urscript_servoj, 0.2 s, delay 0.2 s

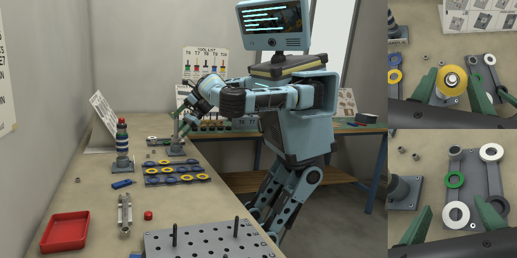R joints 95 53 -102 121 28 -51 -109, 515 -175 63, 66 26 -70, 36 -93 0, 69. L joints 102 15 -82 105 42 -86 -105, 544 -27 214, 69 -16 -71, -23 -97 0, 48. Torso joints 472. Base. Camera 619 1209 463, -13 -96 -26, -99 12 4
servoj([1.6626, 0.9205, -1.7885, 2.1109, 0.4803, -0.8983, -1.8977]) # right
rq_move(96) # right
servoj([1.7737, 0.2685, -1.4320, 1.8364, 0.7408, -1.4935, -1.8360]) # left
rq_move(144) # left
set_torso([0.472])
set_base([0.000, 0.000, 0.0000])

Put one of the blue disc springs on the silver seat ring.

servoj([1.7479, 0.2725, -1.4527, 1.8388, 0.7079, -1.4761, -1.8238]) # left
rq_move(174) # left
set_base([0.000, 0.000, -0.0001])
